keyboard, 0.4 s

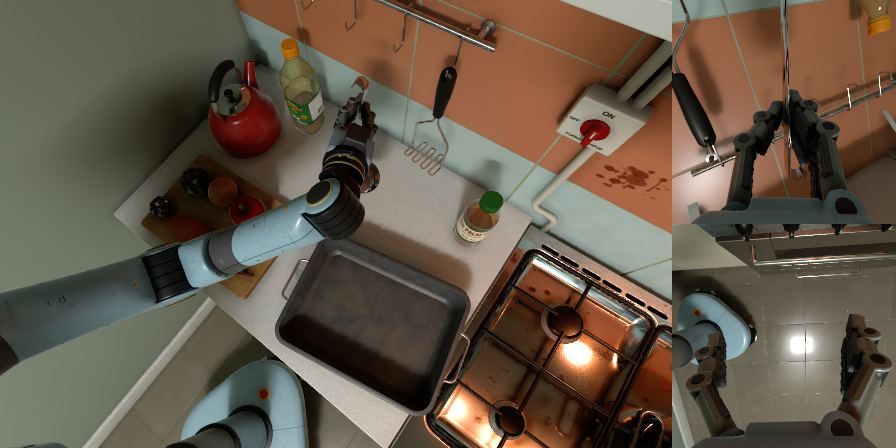R 50 720 -447, 18 95 25, 79 2 -62, 104. L -8 515 406, 18 28 94, -92 -30 26, 0. Camera 846, -9 93 35, 99 10 0

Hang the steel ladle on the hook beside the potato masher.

L> d29 f4 w46 i3 e2 l1
